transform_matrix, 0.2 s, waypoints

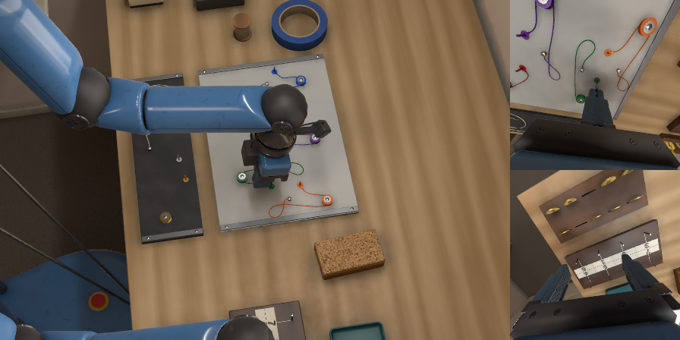R 482 -187 93, 0 0 -100, 0 100 0, 94. L 470 201 34, -17 -4 -98, 24 -97 0, 1. Base. Camera 538 -501 1372, -5 47 -88, 100 7 -2
right matrix: -1.000 0.002 0.000 0.482 0.002 1.000 0.000 -0.187 0.000 0.000 -1.000 0.093; gripper: 0.094
left matrix: 0.956 0.240 -0.167 0.470 0.236 -0.971 -0.045 0.201 -0.173 0.003 -0.985 0.034; gripper: 0.001
base: 0.000 0.000 0.000

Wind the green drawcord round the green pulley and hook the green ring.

right matrix: -1.000 0.002 0.000 0.481 0.002 1.000 0.000 -0.188 0.000 0.000 -1.000 0.093
left matrix: 0.957 0.240 -0.165 0.471 0.236 -0.971 -0.044 0.202 -0.170 0.003 -0.985 0.033; gripper: 0.000
